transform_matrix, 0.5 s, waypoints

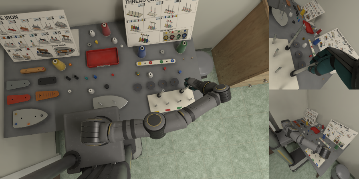R 217 -488 172, 0 0 -100, 83 56 0, 7, tips 12 29 104, 17 49 105, 4 50 105. Base. Camera 60 -174 1095, 19 -3 -98, -15 -99 0
matrix: -0.558 0.830 0.002 0.217 0.830 0.558 0.002 -0.488 0.001 0.003 -1.000 0.172; gripper: 0.007; thumb: 0.012 0.029 0.104; index: 0.017 0.049 0.105; middle: 0.004 0.050 0.105
base: 0.000 0.000 0.000

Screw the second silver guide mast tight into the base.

matrix: 0.116 0.993 -0.001 0.219 0.993 -0.116 0.002 -0.488 0.002 -0.001 -1.000 0.172; gripper: 0.000; thumb: 0.014 0.046 0.098; index: 0.017 0.040 0.101; middle: 0.003 0.045 0.103
